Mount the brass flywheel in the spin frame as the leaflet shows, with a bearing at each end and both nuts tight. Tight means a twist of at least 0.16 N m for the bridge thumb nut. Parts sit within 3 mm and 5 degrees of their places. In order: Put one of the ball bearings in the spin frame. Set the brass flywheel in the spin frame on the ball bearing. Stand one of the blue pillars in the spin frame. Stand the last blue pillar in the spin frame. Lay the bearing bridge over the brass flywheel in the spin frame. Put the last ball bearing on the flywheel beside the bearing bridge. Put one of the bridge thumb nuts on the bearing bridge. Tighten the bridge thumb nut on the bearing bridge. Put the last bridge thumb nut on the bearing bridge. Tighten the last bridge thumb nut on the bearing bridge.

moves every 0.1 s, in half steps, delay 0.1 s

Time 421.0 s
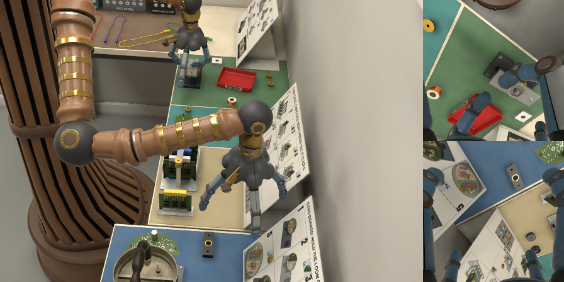C543 R532743456500600500480500598196t500390679i609500679m500609679r391500679e429694454 L490771647500600501403500525030t500527660i641500662m500477658r359500662e428715726

L481520398498518500500
L483520398498518500500
L485522398498516500500
L485520398498516500500
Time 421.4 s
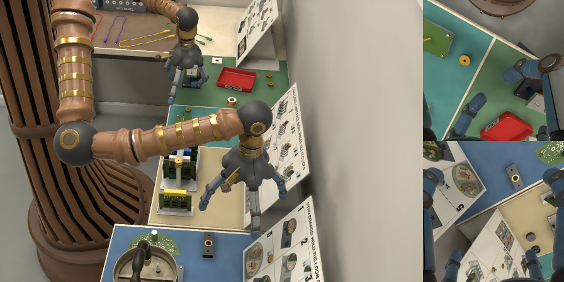C543 R531743456500600500480500598196t500390679i609500679m500609679r391500679e429694454 L487776623499600501407499538043t500532663i646500657m500469662r354500658e437721711

L483520400498518498500
L483520400498518498500
L483520398498516498500
L483520400498516498500e535506421
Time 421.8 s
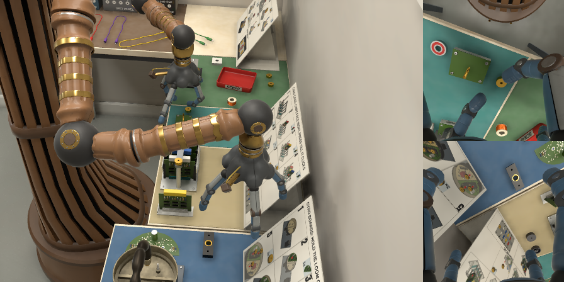C543 R531743456500600500480500598196t500390679i609500679m500609679r391500679e429694454 L484781601499600501413499549044t500532663i646500657m500469662r354500658e445725693

L484520404498516498500e537500425
L489516417496514498500e530498434
L491510439496510498500
L495504463496506498500
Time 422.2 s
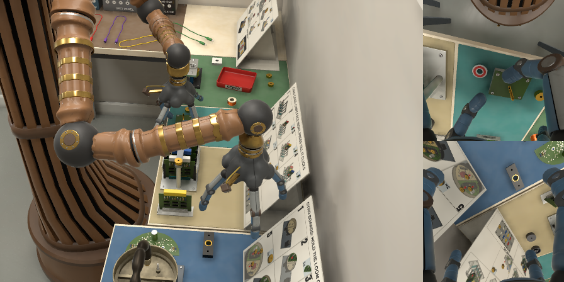C543 R531743456500600500480500598196t500390679i609500679m500609679r391500679e429694454 L481785582499600501419498558044t500532663i646500657m500469662r354500658e450725680

L497502486
hold
L500498504
hold
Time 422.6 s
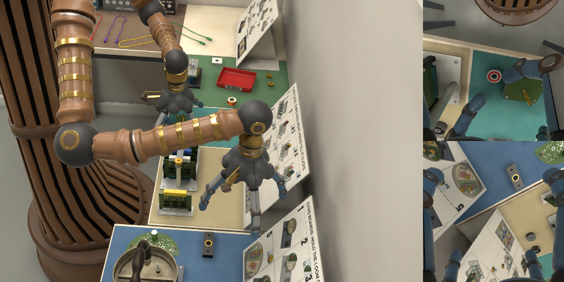C543 R531743456500600500480500598196t500390679i609500679m500609679r391500679e429694454 L481786577500600500420500560044t500532663i646500657m500469662r354500658e451725677

hold
L498516502
L500534502
L500538502
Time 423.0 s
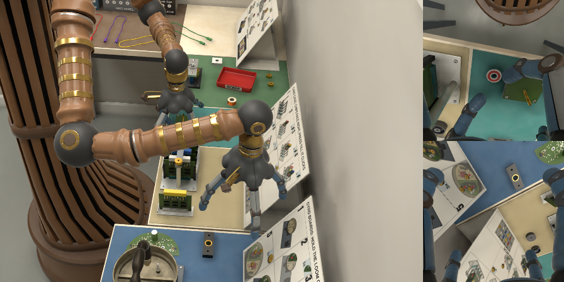C543 R531743456500600500480500598196t500390679i609500679m500609679r391500679e429694454 L481788577500600500420500560044t500532663i646500657m500469662r354500658e450725677

L498532502
L496526502
L498518502
hold
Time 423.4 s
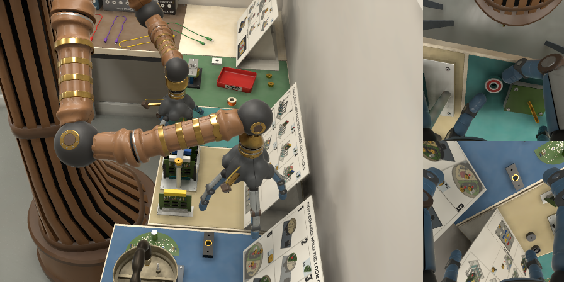C543 R531743456500600500480500598196t500390679i609500679m500609679r391500679e429694454 L481795577500600500420500560044t500532663i646500657m500469662r354500658e449726677

hold
L498500502t500497500m500502500
Lt500495500m500504500
Lt500495500
Lt500495500m500504500
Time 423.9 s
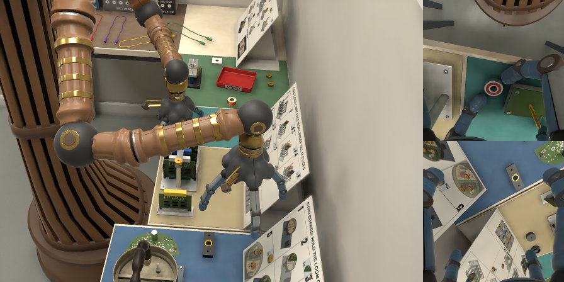C543 R531743456500600500480500598196t500390679i609500679m500609679r391500679e429694454 L481796577500600500420500560038t500528662i646500657m500471662r354500658e449726677

Lt500496500m500504500
Lt500496500m500504500
Lt500496501m500504501
Lt500496501m500504501
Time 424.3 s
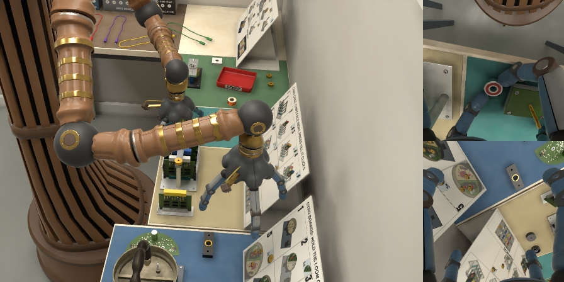C543 R531743456500600500480500598196t500390679i609500679m500609679r391500679e429694454 L481796577500600500420500560029t500523662i646500657m500475662r354500658e449726677

Lt500500499m500501499
Lt500498497i495500504m500505496r504500503
Lt500496495i493500506m500509493r507500506
Lt500495496i492500506r508500506
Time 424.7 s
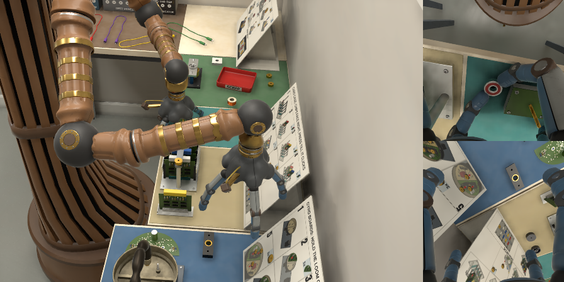C543 R531743456500600500480500598196t500390679i609500679m500609679r391500679e429694454 L481796577500600500420500560026t500522662i644500659m500476662r356500659e449726677

L498494502t500495497i492500506r508500506
L498474502i492500506m500508496r508500506
L498452504i492500505r508500506e518488500
L499428510t500495497i492500505r508500505e524484506
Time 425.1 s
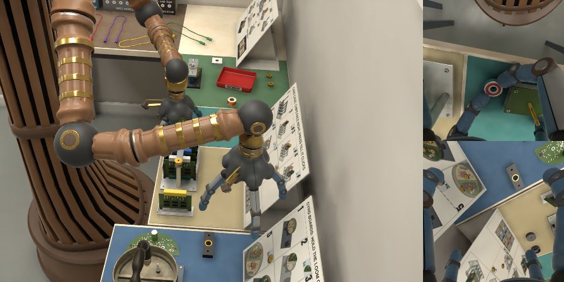C543 R531743456500600500480500598196t500390679i609500679m500609679r391500679e429694454 L481794577500600500420500560025t500522662i636500666m500477661r364500666e449726677

L500414522i492500505r508500505
L504420549t500494497i492500505r508500505
L510436573i492500505r508500505e521476558
L512462591i491500504r508500504e527464581
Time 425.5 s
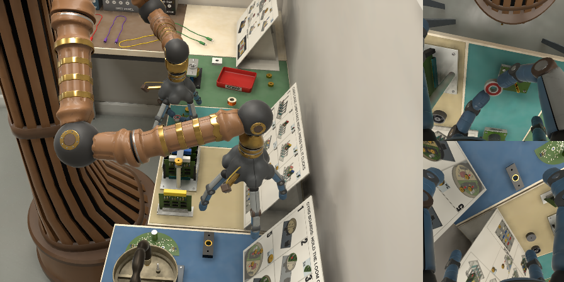C543 R531743456500600500480500598196t500390679i609500679m500609679r391500679e429694454 L482775585501600499420501560025t500521662i625500672m500477662r375500673e453722686

L513484602i492500504m500509495e506468587
L513496604
L513498604r504500501
L511500603
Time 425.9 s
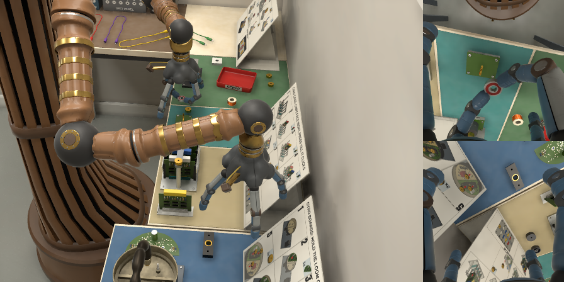C543 R532743456500600500480500598196t500390679i609500679m500609679r391500679e429694454 L485772604501600499420501560025t500521662i617500676m500477662r382500676e451717702

L513500606
L515500606
L513498604
L513498604e469462574
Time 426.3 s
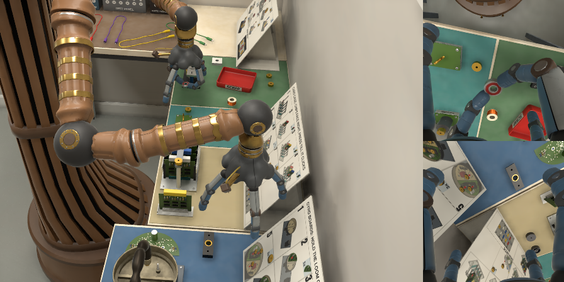C543 R531743456500600500480500598196t500390679i609500679m500609679r391500679e429694454 L488772629501600499420501560025t500521662i616500677m500477662r385500677e440710725

L513498604
L513500604
L511500603
L511504599502500500500
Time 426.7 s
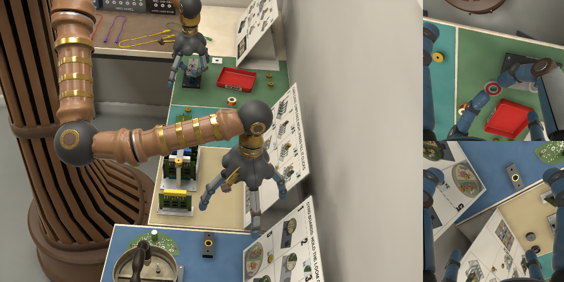C543 R531743456500600500480500598196t500390679i609500679m500609679r391500679e429694454 L491772649500600499420501560025t500521662i616500677m500477662r385500677e434704737

L512508589
L508514565
L504518541
L500512518
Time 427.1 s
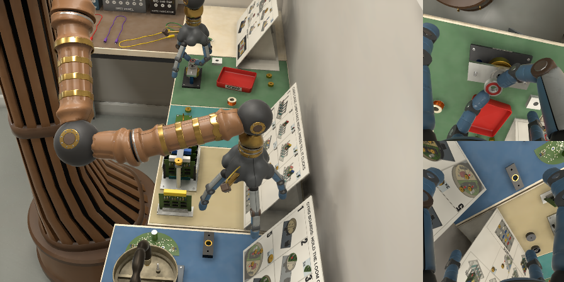C543 R531743456500600500480500598196t500390679i609500679m500609679r391500679e429694454 L494775668500600500420500560025t500521662i616500677m500477662r385500677e424697747

hold
hold
hold
L496504502
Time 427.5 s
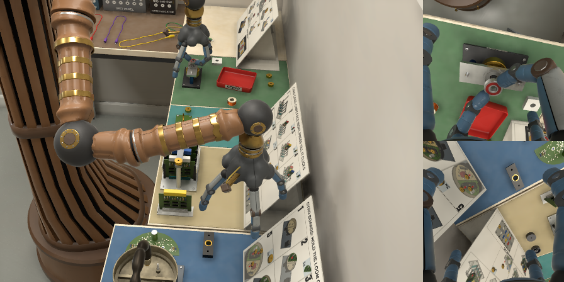C543 R531743456500600500480500598196t500390679i609500679m500609679r391500679e429694454 L494776670500600500420500560025t500521662i616500677m500477662r385500677e424697747

L494510501
L494514501
L496514502
L498512502
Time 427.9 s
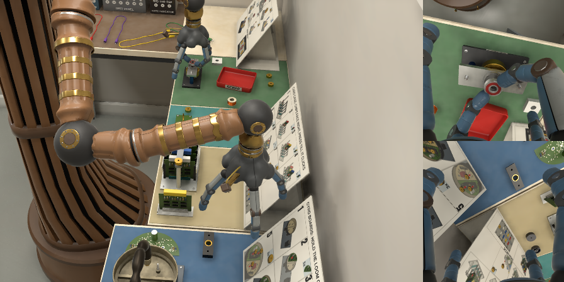C543 R531743456500600500480500598196t500390679i609500679m500609679r391500679e429694454 L493778670500600500420500560025t500521662i616500677m500477662r385500677e423698746

L498510502
L498506502
Lt500495497m500506497
Lt500498499m500502499
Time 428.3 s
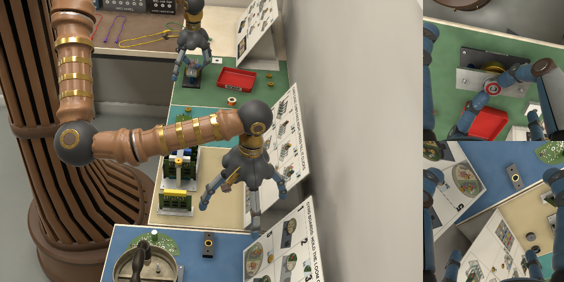C543 R531743456500600500480500598196t500390679i609500679m500609679r391500679e429694454 L493780670500600500420500560025t500521662i616500677m500477662r385500677e423698746

Lt500501500m500499500
Lt500502500
Lt500502500m500498500
Lt500503500m500498500
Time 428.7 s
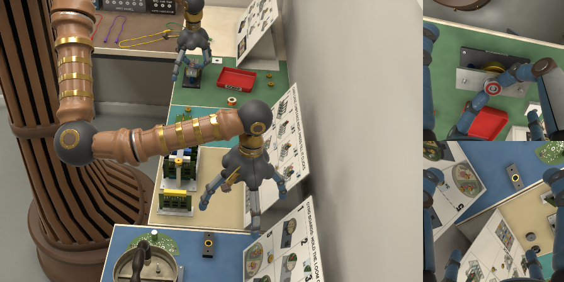C543 R531743456500600500480500598196t500390679i609500679m500609679r391500679e429694454 L493780670500600500420500560027t500523663i616500677m500476663r385500677e423698746

Lt500506500i509500496m500494500r491500496
Li517500491m500494500r480500490
Lt500504500i520500488r482500490
Li520500486m500499500r484500489
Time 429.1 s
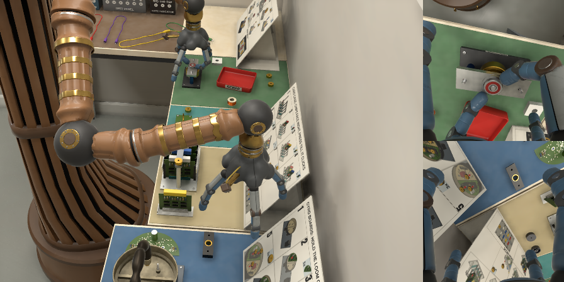C543 R531743456500600500480500598196t500390679i609500679m500609679r391500679e429694454 L493780670500600500420500560039t500529662i627500672m500471662r372500671e423698746

Lr487500490
Li510500492r489500491
hold
Lm500500501r496500497
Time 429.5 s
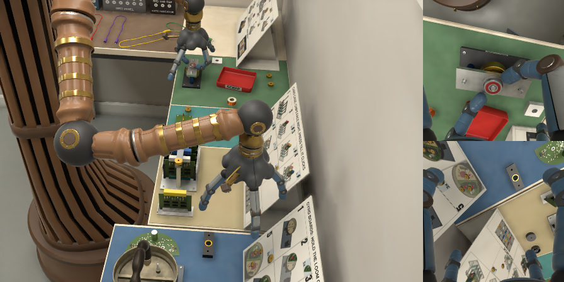C543 R531743456500600500480500598196t500390679i609500679m500609679r391500679e429694454 L493780670500600500420500560040t500529662i644500660m500470662r357500660e423698746

hold
L498496502i501500499
L498480502
L498464502
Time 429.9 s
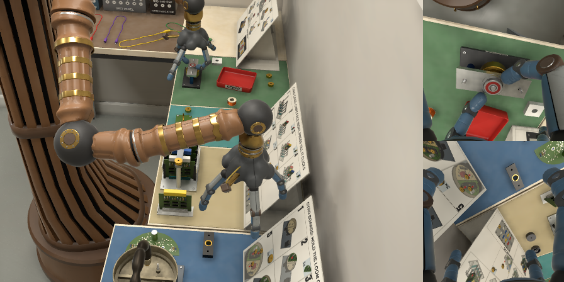C543 R531743456500600500480500598196t500390679i609500679m500609679r391500679e429694454 L493779670500600500420500560040t500529662i645500658m500470663r354500657e423698747

L498462502
L498466500
L498480500
L498494502
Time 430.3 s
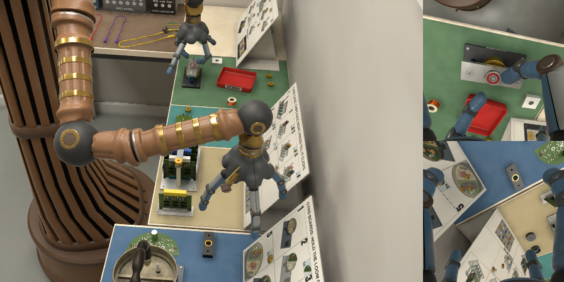C543 R531743456500600500480500598196t500390679i609500679m500609679r391500679e429694454 L493772670500600500420500560040t500529662i646500658m500470663r354500658e424696748

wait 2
Lt500501501
Lt500510508i495500504m500491507r505500504
Lt500532517i484500512m500466517r516500512
Lt500557518i472500518m500445518r528500518
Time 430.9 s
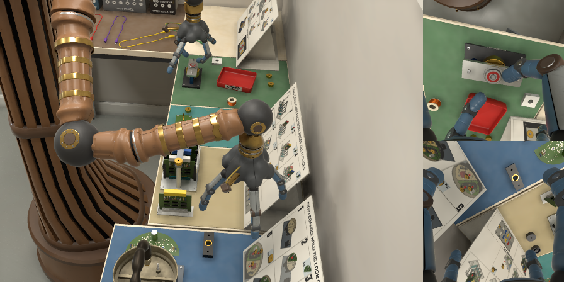C543 R531743456500600500480500598196t500390679i609500679m500609679r391500679e429694454 L493771670500600500420500560050t500535667i644500659m500466667r357500660e424696748

Lt500566508i470500517m500432508r530500516
Lt500544501i478500511r522500511
Lt500526496i488500505m500471496
hold
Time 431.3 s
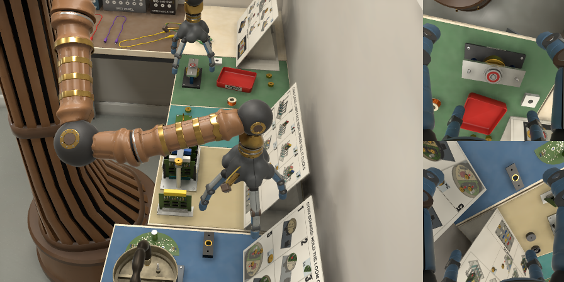C543 R531743456500600500480500598196t500390679i609500679m500609679r391500679e429694454 L493771670500600500420500560191t500604680i612500678m500394680r389500678e424696748

hold
L500492502500498500500t500495500i497500500m500502500r504500500
L502484502t500487500i491500500m500509500r509500500
L504482500498496500500i488500500m500511500r512500500
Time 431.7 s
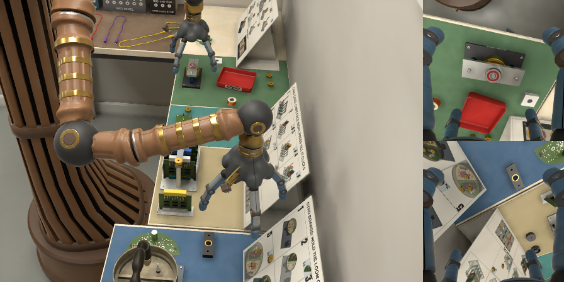C543 R531743456500600500480500598196t500390679i609500679m500609679r391500679e429694454 L493770670500600500420500559194t500606679i608500679m500392679r392500679e424696748

L504484500t500491500i488500500m500511500r511500500
L502484500500498500500t500495500i489500500m500510500r510500500
L506484501500496500500t500496500i489500500m500511500r510500500
L514488499500490500500t500496500i489500500m500511500r510500500
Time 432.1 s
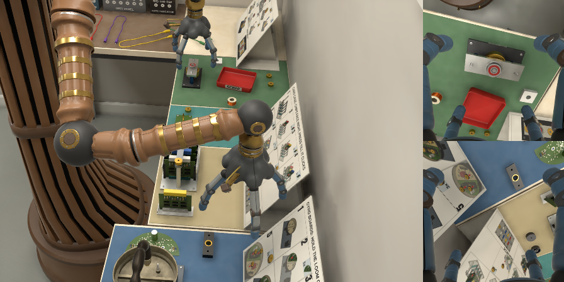C543 R531743456500600500480500598196t500390679i609500679m500609679r391500679e429694454 L495766669500600500418500557166t500593679i592500679m500408679r408500679e425696748

L520492500500486500500t500494500i489500500m500511500r510500500
L526492498500484500500t500493500i488500500m500511500r510500500
L528494497500484500500t500492500i488500500m500511500r511500500
L528496497500484500500t500492500i488500500m500511500r511500500
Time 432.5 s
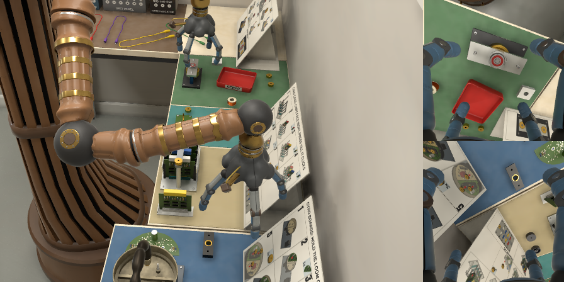C543 R531743456500600500480500598196t500390679i609500679m500609679r391500679e429694454 L501765669499600500412500547145t500585679i578500679m500421679r420500679e429698744

L526496498500484498500t500492500i488500500m500511500r511500500
L528498499500482498500t500492500i488500500m500511500r511500500e521504486
L528502499500482500500t500491500i488500500m500512500r511500500
L528506499500482500500t500491500i488500500m500512500r512500500
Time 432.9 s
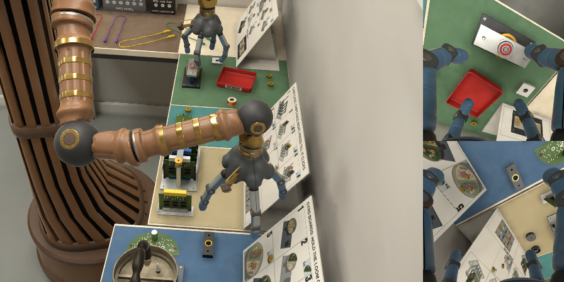C543 R531743456500600500480500598196t500390679i609500679m500609679r391500679e429694454 L508765668499600500406499535122t500575679i564500679m500434679r433500679e433699741

L530506497500482498500t500490500i488500500m500512500r512500500
L530508497500482498500t500489500i488500500m500513500r513500500
L528508499500482498500t500488500i488500500m500513500r513500500
L528508499500482498500t500488500i488500500m500513500r513500500
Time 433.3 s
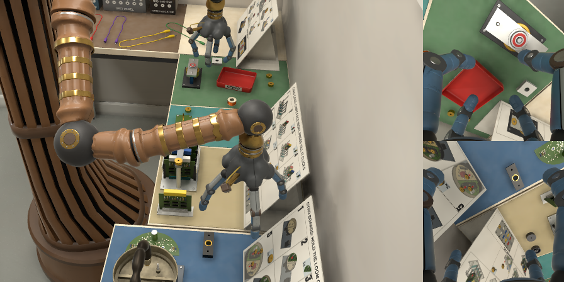C543 R531743456500600500480500598196t500390679i609500679m500609679r391500679e429694454 L515767667499600500402499521093t500562679i550500679m500449679r447500679e437702737

L530508499500482498500t500487500i487500500m500513500r513500500
L530508497500482498500t500487500i487500500m500513500r514500500
L528508497500482498500t500487499i487500499m500514499r514500499
L528508497500484500500t500487499i494500499m500507499r512500499
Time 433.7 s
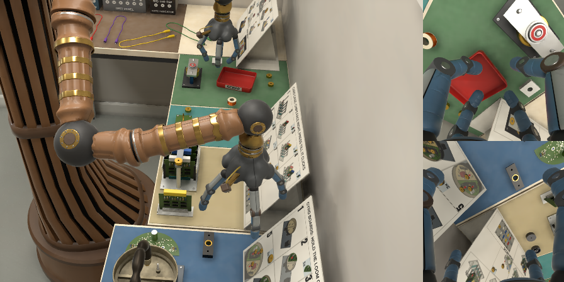C543 R531743456500600500480500598196t500390679i609500679m500609679r391500679e429694454 L522769667499600500400499507062t500546679i535500679m500464679r463500680e441704732

L530508499500484500500t500487500i494500500m500506500r507500500
L528508499500482498500t500488500m500504500r504500500e522500484
L528506499500482498500t500500499i498500499m500503499r502500499
L528506499500482498500t500497498i491500497m500509497r508500497
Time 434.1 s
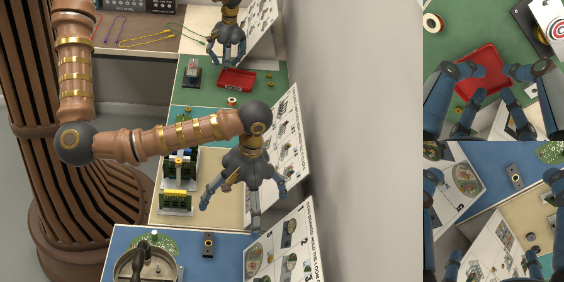C543 R531743456500600500480500598196t500390679i609500679m500609679r391500679e429694454 L529771666499600500400499494043t500533679i530500679m500470679r470500679e446704728

L530508499500482498500t500496500i499500500m500501500r501500500
L530508497500482498500t500495500i496500499m500504499r504500499
L528508497500482498500t500494498i493500497m500507497r507500497
L528508497500482498500t500500501i502500501m500498501r498500501
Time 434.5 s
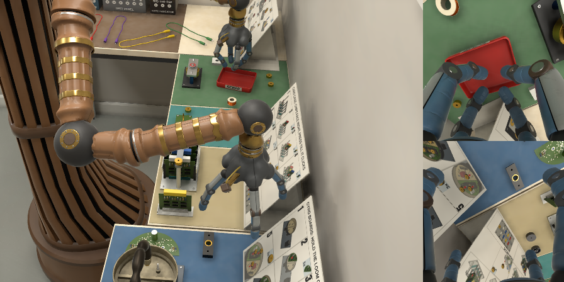C543 R531743456500600500480500598196t500390679i609500679m500609679r391500679e429694454 L536773665499600500402499480034t500529678i525500677m500476677r475500677e450705724

L528508499500482498500t500499500i500500501m500499500r499500500
L528508499500482498500t500497500i497500499m500503499r503500499
L528508497498484498500t500500501i504500501m500496501r496500501
L530506499500482498500t500501501e526492482
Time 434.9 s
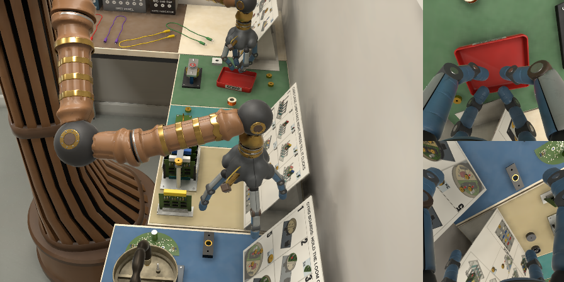C543 R531743456500600500480500598196t500390679i609500679m500609679r391500679e429694454 L543775664499600500406499467030t500527678i523500677m500477677r477500677e454705719

L530508499500482498500i506500502e528490482
L530506497500482498500
L526508496500482498500
L526506498500484498500
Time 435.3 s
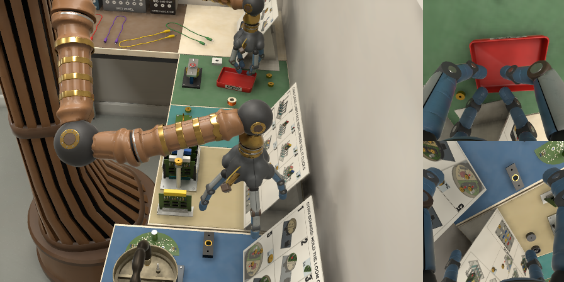C543 R531743456500600500480500598196t500390679i609500679m500609679r391500679e429694454 L550777664499600500411500454038t500529679i528500679m500471678r471500678e459704715

L526506498500484500500
L526506498500484500500
L526508498500484498500
L526506498500484498500
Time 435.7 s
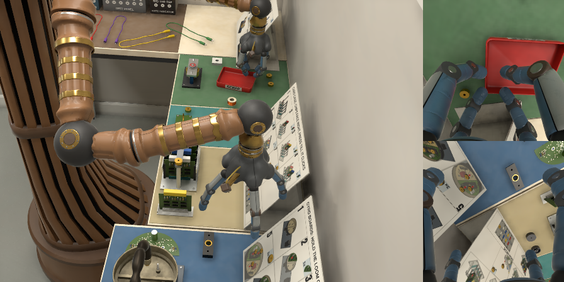C543 R531743456500600500480500598196t500390679i609500679m500609679r391500679e429694454 L557779663499600500418499443038t500529679i529500679m500471678r471500678e464703711

L522506498500486498500
L518504498500490498500
L512502501500492498500
L510502501500492498500
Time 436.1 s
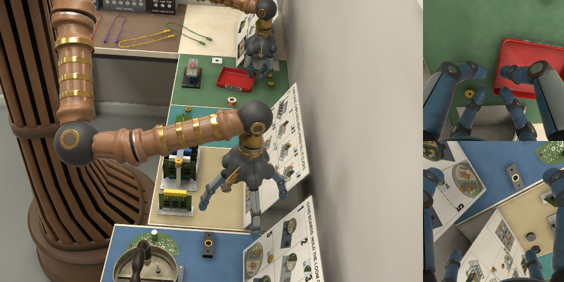C543 R531743456500600500480500598196t500390679i609500679m500609679r391500679e429694454 L561780662499600500423499436038t500529679i529500679m500471678r471500678e467702707

L510500501498494498500
hold
L500498500500498500500
hold
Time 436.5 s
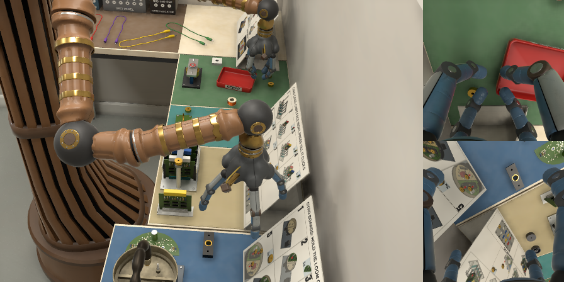C543 R531743456500600500480500598196t500390679i609500679m500609679r391500679e429694454 L563780662500600500425499434038t500529679i529500679m500471678r471500678e468702707

hold
L502500502500498498500
L508502501500496498500
L518502498500496500500
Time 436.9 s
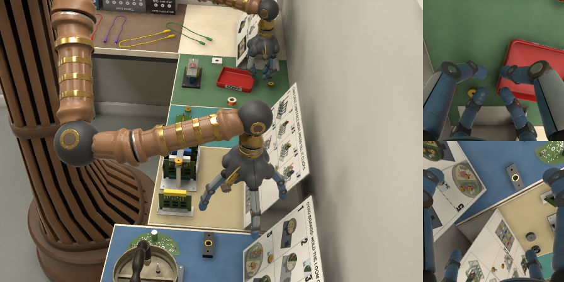C543 R531743456500600500480500598196t500390679i609500679m500609679r391500679e429694454 L564781662500600500427500432038t500529679i529500679m500471678r471500678e469701706

L530500497e536474479
L541498496
L545496496
L538496497
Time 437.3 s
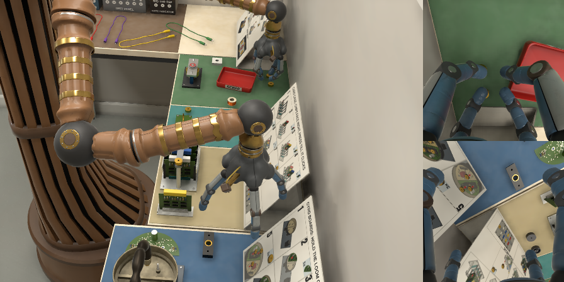C543 R532743456500600500480500598196t500390679i609500679m500609679r391500679e429694454 L573781661499600500427499431038t500529679i529500679m500471678r471500678e477696700

L526496498
hold
L500498502
hold
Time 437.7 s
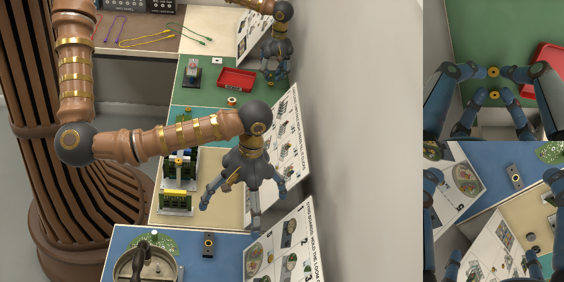C543 R532743456500600500480500598196t500390679i609500679m500609679r391500679e429694454 L576781661499600500427500431038t500529679i529500679m500471678r471500678e480693697

hold
L496518500
L496534500
L496538500
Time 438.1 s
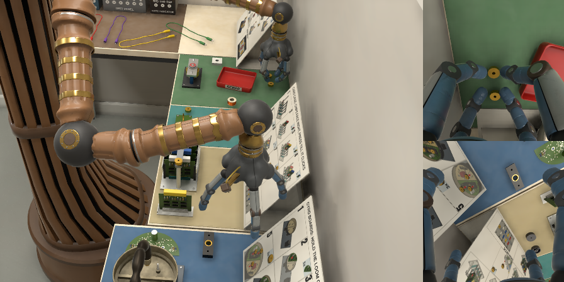C543 R531743456500600500480500598196t500390679i609500679m500609679r391500679e429694454 L576785661500600500427500432038t500529679i529500679m500471678r471500678e480694696

L498532502
L496526502
L496518502
hold
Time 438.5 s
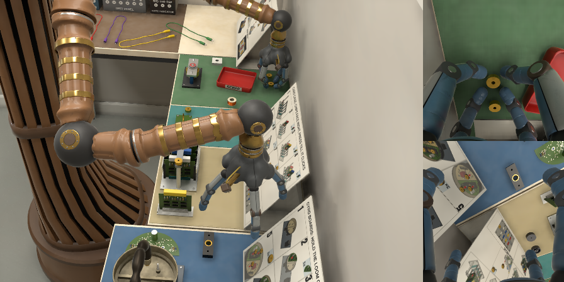C543 R531743456500600500480500598196t500390679i609500679m500609679r391500679e429694454 L576791660499600500427500432038t500529679i529500679m500471678r471500678e480695693

L498500502
hold
Lt500495500i496500500m500504500r504500500
hold
Lt500495500i495500500r504500500
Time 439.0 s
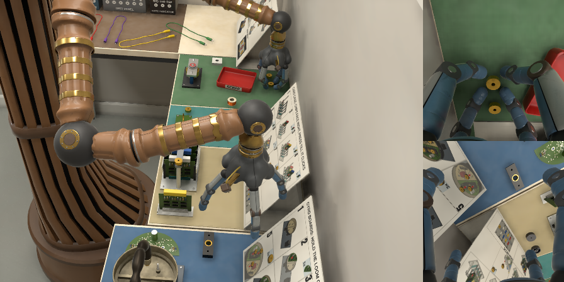C543 R531743456500600500480500598196t500390679i609500679m500609679r391500679e429694454 L576791660500600500427500432035t500527679i527500679m500473679r472500679e480696693

Lt500495500i495500500m500504500r504500500
Lt500495500i495500500m500504500r504500500
Lt500495500i495500500m500504500r504500500
Lt500495500i495500500m500505500r505500500
